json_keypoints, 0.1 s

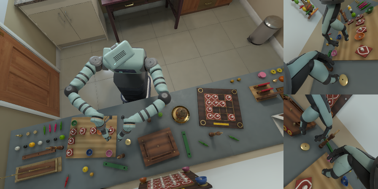R 674 -67 148, 0 0 -100, 95 30 0, 29, tips 13 19 104, 20 60 106, 5 60 105. L 674 39 148, 0 0 -100, -80 60 0, 29, tips 12 -19 104, 20 -60 105, 5 -60 105. Base. Camera 715 253 1182, -34 -9 -94, -8 99 -7
{"right": {"points": [674.2, -67.3, 268.2, 651.0, -74.0, 148.1, 697.7, -59.4, 148.2], "thumb": [12.6, 18.6, 104.4], "index": [20.2, 60.2, 105.5], "middle": [5.0, 59.9, 105.1]}, "left": {"points": [673.3, 39.4, 267.5, 654.0, 54.3, 147.5, 693.1, 24.6, 147.5], "thumb": [12.3, -18.5, 104.0], "index": [19.9, -60.5, 105.2], "middle": [5.0, -60.1, 105.3]}, "base": [0.0, 0.0, 0.000]}

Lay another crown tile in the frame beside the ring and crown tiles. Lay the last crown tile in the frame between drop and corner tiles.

{"right": {"points": [674.4, -65.3, 268.1, 651.0, -72.5, 148.1, 697.9, -57.9, 148.1], "thumb": [12.5, 18.3, 104.4], "index": [20.0, 60.5, 105.4], "middle": [5.0, 59.6, 105.1]}, "left": {"points": [673.5, 41.5, 267.3, 654.0, 55.8, 147.2, 693.3, 26.0, 147.5], "thumb": [12.2, -18.7, 104.0], "index": [19.9, -60.9, 105.3], "middle": [5.0, -60.2, 105.2]}, "base": [-3.8, -19.5, -0.033]}
